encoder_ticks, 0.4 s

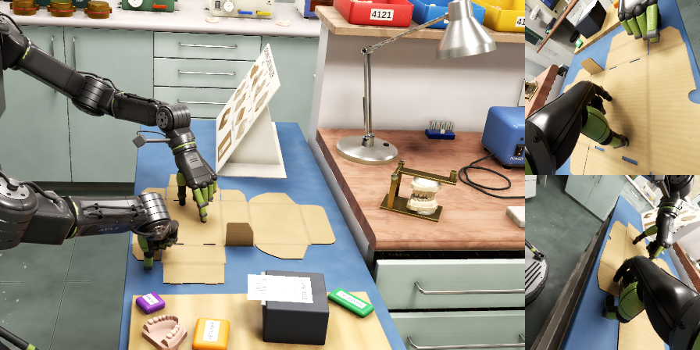R joints 62 54 -88 95 113 -42 -64, 430 -159 1, 2 13 -99, 12 98 13, 17, tips 17 24 107, 17 69 107, 6 43 74, -10 40 66, -21 39 60. L joints 49 23 -58 85 57 -60 -15, 525 29 16, 5 2 -100, -49 87 -1, 56, tips 15 3 125, 14 -92 126, 6 -44 73, -10 -41 65, -21 -39 59. Torso joints 438. Base. Camera 457 -1359 778, 15 89 -43, 99 -13 8
2750,2661,1052,3124,3332,1565,1318,17,17,24,107,17,69,107,6,43,74,-10,40,66,-21,39,60,2601,2315,1390,3013,2697,1368,1881,56,15,3,125,14,-92,126,6,-44,73,-10,-41,65,-21,-39,59,438,0,0,2048

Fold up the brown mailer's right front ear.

2754,2653,1035,3111,3345,1575,1303,17,17,24,107,17,69,107,7,44,75,-10,40,66,-21,39,60,2595,2303,1375,2982,2689,1365,1874,56,15,2,124,15,-95,125,6,-44,73,-10,-41,64,-21,-40,59,439,0,0,2048
